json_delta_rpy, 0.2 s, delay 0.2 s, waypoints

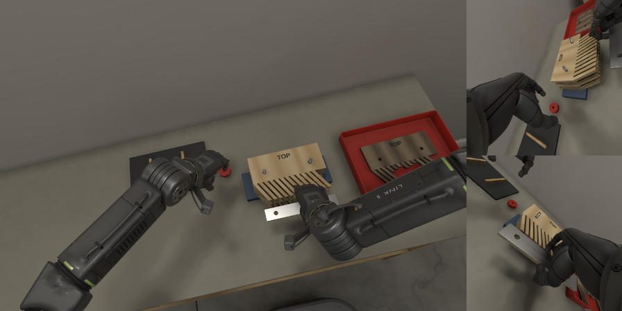R 440 -3 112, 0 2 -100, 100 0 0, 14, tips 14 21 91, 14 57 92, 5 38 52, -9 35 47, -19 36 43. L 547 173 152, 0 0 -100, -71 71 0, 30, tips 12 -10 104, 12 -68 106, 6 -36 62, -8 -34 55, -18 -33 50. Base. Camera 268 114 814, 44 2 -90, -19 -97 -11

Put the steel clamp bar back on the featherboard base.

{"right": {"position": {"x": 90.2, "y": -0.9, "z": 16.6}, "rotation": {"roll": -0.7, "pitch": 0.1, "yaw": -0.5}, "grip": 0.00, "thumb": {"thumb_x": 1.3, "thumb_y": 9.2, "thumb_z": -3.6}, "index": {"index_x": 2.1, "index_y": -10.4, "index_z": -4.4}, "middle": {"middle_x": 0.0, "middle_y": 0.0, "middle_z": -0.1}, "ring": {"ring_x": -0.2, "ring_y": 0.2, "ring_z": -0.1}, "little": {"little_x": 0.3, "little_y": 0.0, "little_z": -0.2}}, "left": {"position": {"x": 0.3, "y": 0.0, "z": -0.3}, "grip": 0.36, "thumb": {"thumb_x": -0.2, "thumb_y": -0.3, "thumb_z": 0.0}, "index": {"index_x": -0.1, "index_y": -0.2, "index_z": 0.0}, "middle": {"middle_x": 0.0, "middle_y": 0.0, "middle_z": 0.1}, "little": {"little_x": 0.6, "little_y": -0.1, "little_z": -0.5}}, "base": {"forward": 0.4, "left": 0.2, "turn_left": 0.0}}
